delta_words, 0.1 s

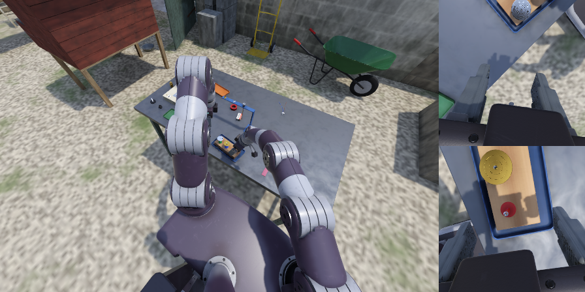R 103 793 488, -24 94 23, 69 -1 72, 94. L -55 652 579, -1 100 0, -6 0 -100, 52. Base. Camera 1727, 0 85 53, 100 0 0

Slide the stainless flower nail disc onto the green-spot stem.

R right 3 up 16 near 4 tipaway 0 open 1 L right 0 B500500500
